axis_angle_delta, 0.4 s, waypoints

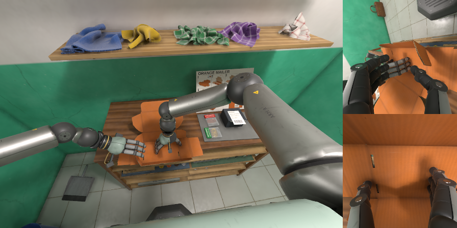R 487 -32 818, 0 1 -100, -9 100 1, 126, tips 0 -75 145, 23 72 147, 0 73 147, -23 73 147. L 426 121 918, -4 -75 -66, 29 63 -72, 47, tips 0 33 145, 23 -32 147, 0 -32 147, -23 -32 147. Base. Head -7 48. Camera 131 -8 1506, 66 -8 -74, -12 -99 0

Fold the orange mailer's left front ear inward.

right position: -0.5 -0.1 -1.1; rotation: -0.33 0.33 0.88 1.8; gripper: 11.5; thumb: 0.0 1.2 0.4; index: 0.0 -0.3 0.2; middle: 0.0 -0.4 0.1; ring: 0.0 -0.5 0.1
left position: 0.0 0.1 -0.1; rotation: -0.79 -0.59 -0.16 0.4; thumb: 0.0 -0.1 0.0; index: 0.0 0.0 0.0; middle: 0.0 0.0 0.0; ring: 0.0 0.0 0.0
base: 0.0 0.0 0.0
